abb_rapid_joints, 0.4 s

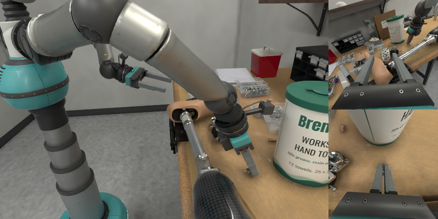R joints 2 106 -52 84 -80 24 36, 275 -643 922, 30 -29 -91, -71 -70 -1, 5. L joints 86 -2 -115 111 -16 -52 -82, 321 -290 1063, 43 -88 -21, -90 -40 -18, 54. Torso joints 306. Camera -141 -785 1311, 60 66 -46, 71 -70 -8
T_ROB_R: MoveAbsJ [2.5,105.7,-51.5,83.9,-80.5,23.9,35.9], vmax, fine, tool0;
T_ROB_R: g_MoveTo 4.6;
T_ROB_L: MoveAbsJ [86.0,-2.0,-115.4,111.2,-15.6,-51.5,-82.3], vmax, fine, tool0;
T_ROB_L: g_MoveTo 54.0;
Set_torso [306.2];

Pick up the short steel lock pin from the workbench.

T_ROB_R: MoveAbsJ [0.5,113.4,-45.2,94.6,-82.8,28.5,50.2], vmax, fine, tool0;
T_ROB_R: g_MoveTo 0.0;
T_ROB_L: MoveAbsJ [85.1,-4.8,-115.0,106.1,-15.3,-49.3,-82.0], vmax, fine, tool0;
